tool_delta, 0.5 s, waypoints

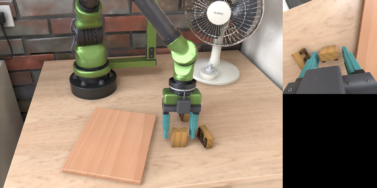R 106 496 555, -1 98 -20, -100 -1 -2, 62. Camera 538, 0 56 83, 100 -1 0

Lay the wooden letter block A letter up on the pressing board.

R496499498501535500500
